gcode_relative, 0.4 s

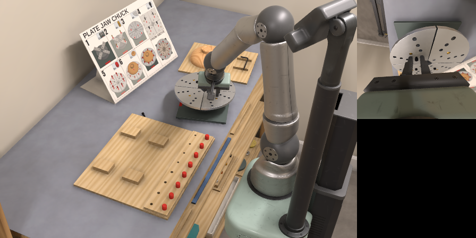R 354 -264 103, 15 -42 -90, 94 34 0, 19. Base. Camera -130 1112 1205, 32 -70 -65, -91 -42 0

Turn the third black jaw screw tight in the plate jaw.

G91 G1 X-1.0 Y-2.2 Z0.0 A4.0 B1.9 C22.5 S18.9
